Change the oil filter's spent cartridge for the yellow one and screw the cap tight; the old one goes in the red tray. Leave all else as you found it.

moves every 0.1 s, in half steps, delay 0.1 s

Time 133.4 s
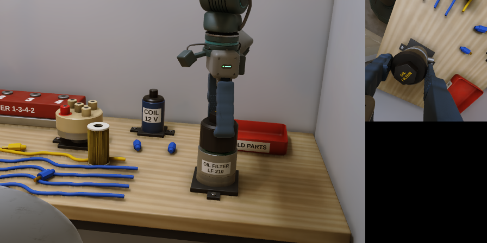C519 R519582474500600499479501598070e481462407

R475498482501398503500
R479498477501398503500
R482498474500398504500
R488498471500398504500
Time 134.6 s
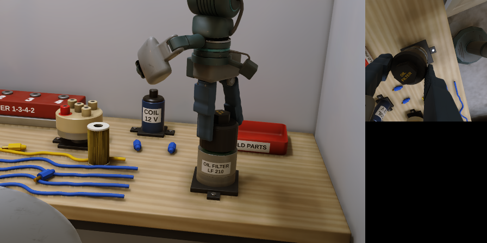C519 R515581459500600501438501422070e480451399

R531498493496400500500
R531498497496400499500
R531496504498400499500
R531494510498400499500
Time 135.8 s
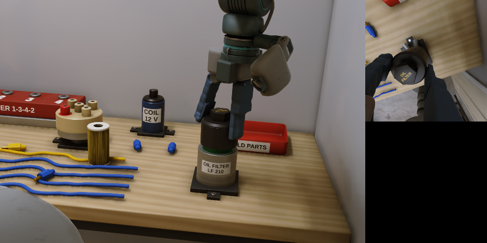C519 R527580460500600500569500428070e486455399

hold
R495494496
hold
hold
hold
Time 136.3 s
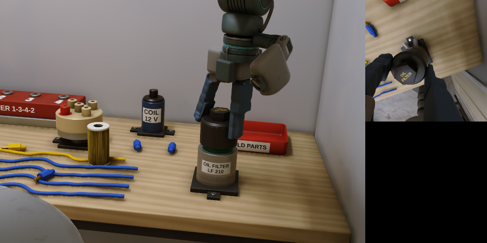C519 R526580459500600500569500428070e485455398

R499480497
R499460497
R499438497500504500500
R503430497500510500500
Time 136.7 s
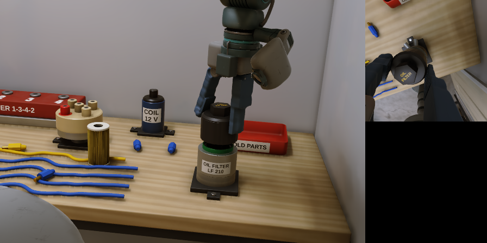C519 R526576459500600500569500428070e485453397

R516442491500528500500
R527464485500546500500
R534488483500560500500
R538502485500568500500
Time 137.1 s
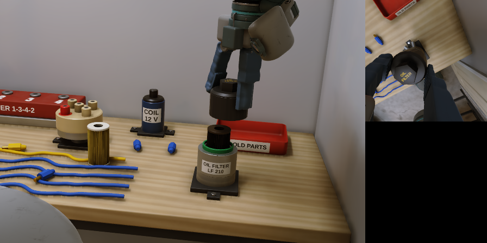C519 R530565458500600500553500415070e484448393

R539508487500572500500
R539512489498572499500
R535518492499570497500
R532526495501570498500
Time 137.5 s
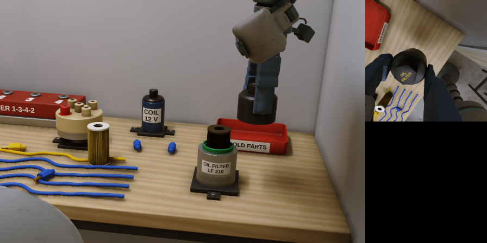C519 R539567455499600499503500400070e489452393

R529542498501570498500
R521560502500568500500
R507580505501558498500
R496590505501546498500
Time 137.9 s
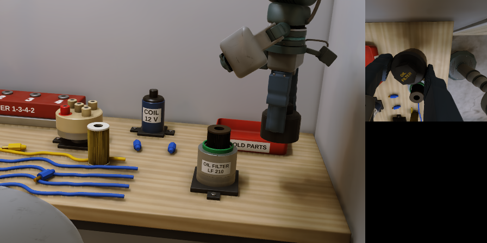C519 R545577455499600499453499412070e494459395

R492588503501534498500
R492578503503528499500
R493558502503516499500
R496536500500508500515
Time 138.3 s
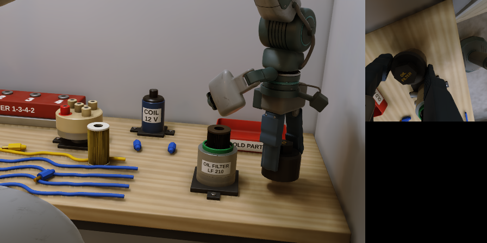C519 R545596457500600499430499429070e498470401

R496514499500502500500
hold
R497498497
hold
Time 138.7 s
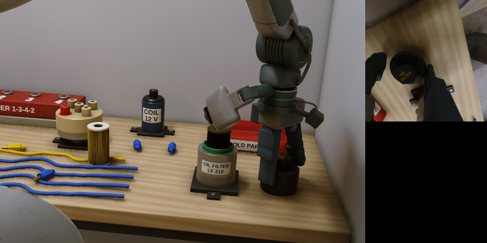C519 R544601457500600500427499431086e499473402

hold
hold
R494478498500504500500
R491458496500508500500
R489428500500518500500
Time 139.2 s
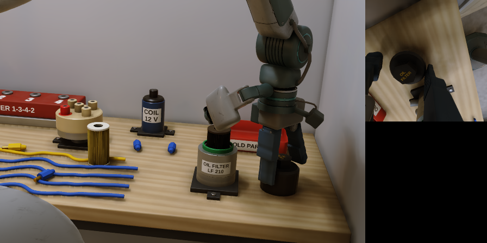C519 R544600457499600499427499432086e499472402

R490408505500528500500
R483396511503538499500
R473402513505548498496
R457422517512558496500
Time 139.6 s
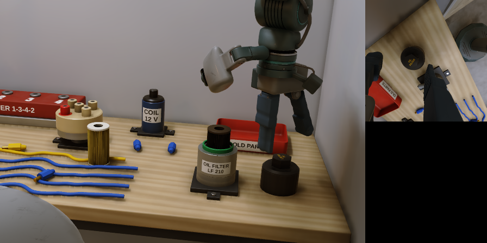C519 R542583458500600501415500448086e494461398

R440450522517564494493
R429476522524566494500
R427492523527566496496
R426500518530566499500
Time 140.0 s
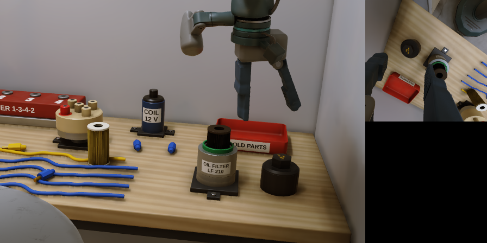C519 R530571462506599512401507492078e483448393

R429506517532564500494
R441516518529554503500
R459526518525540503496
R483536517514522503500
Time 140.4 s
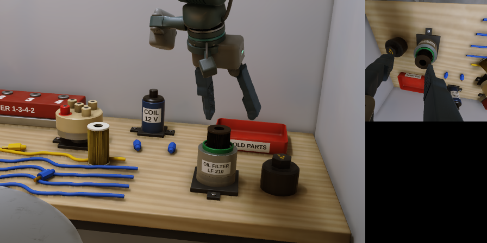C519 R516573467516595529408504538068e474442392

R497534512506508502500
R502520505
R500504500
hold
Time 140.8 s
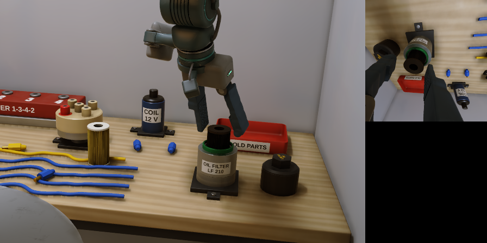C519 R514580470517593533412500548064e475446396

hold
R503504499
R505510498
R507512498
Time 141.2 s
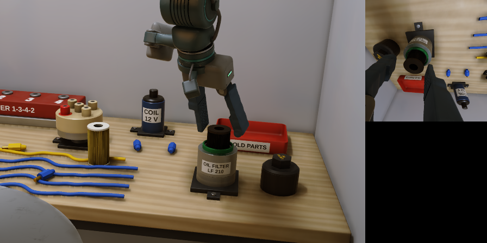C519 R514580470517593533412500547064e475446396

R507510498
R503506499
hold
hold
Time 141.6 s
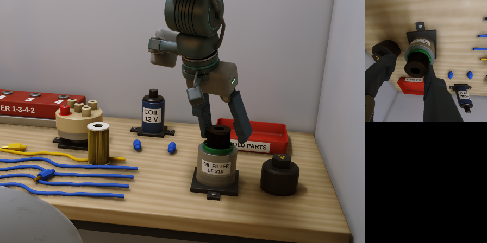C519 R516583470517593533412500547064e477448397

R496496499501500498460
R498496499501500498460
R499496497500500500460
hold
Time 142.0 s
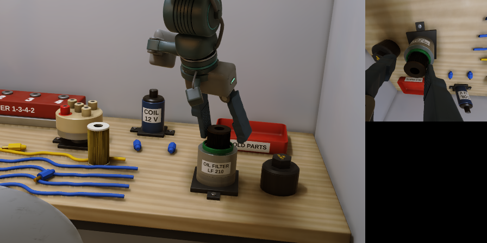C519 R516583470518593533412500547063e476448397

R499498497500500500460
R498498499500500500490
R498494499500500500490
R498482499500500500490
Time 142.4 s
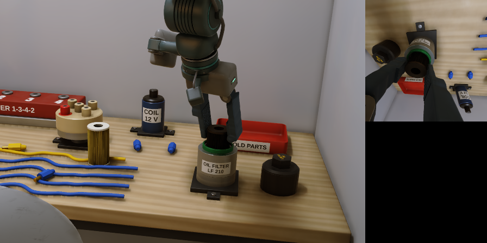C519 R516583470518593533412500548043e477448397

R496462499
R496440499
R498424499
R500416504
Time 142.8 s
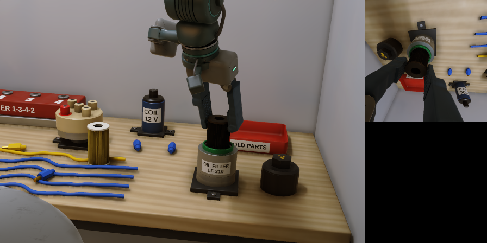C519 R516576470518593533412500548043e475444394

R506418517
R517440543
R529466569500498500500
R535490585
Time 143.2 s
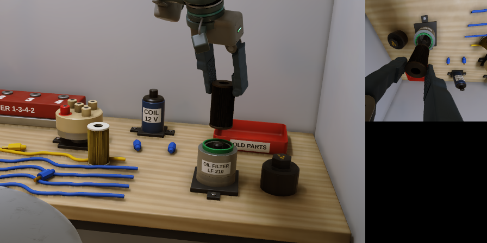C519 R518560474517593533412500548043e472440389

R538500588
R538504588
R538506590503498497500
R538506590
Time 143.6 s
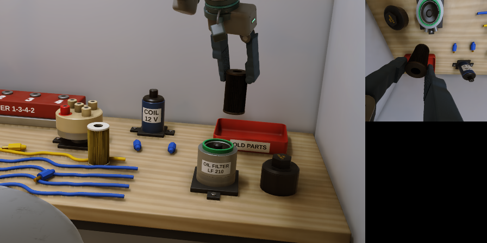C519 R526560494517593532412500547043e477452400

R538508590
R537516587
R535528580503498499500
R527550562
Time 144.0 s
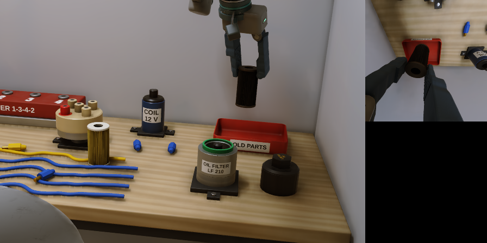C519 R535563513517593532411500546043e482471412

R516564541
R505558519
R500540506
R499518497
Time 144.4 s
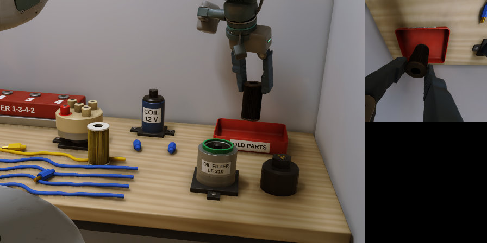C519 R539575524517593533411500545043e486492419

R497504497
hold
hold
R501510503
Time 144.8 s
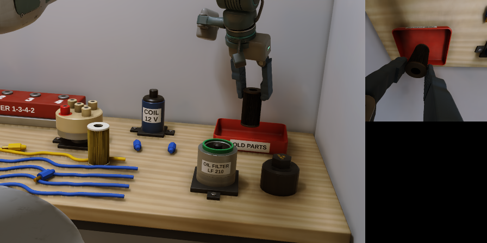C519 R539578524517593534411500545043e486493420

R505522509
R503540508
R499546502
R497540497
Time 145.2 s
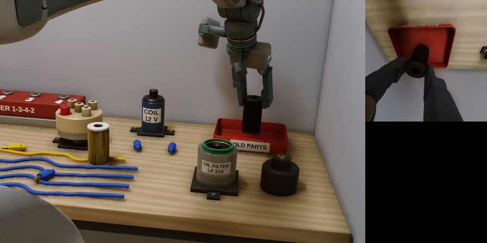C519 R540585526517593533411500545043e487502421

R497526497500500500523
R496512494500500500500
R496502494
hold
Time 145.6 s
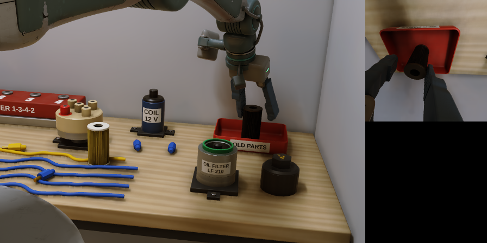C519 R540590526517593533411500545066e487506422

hold
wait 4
R496496494
hold
hold
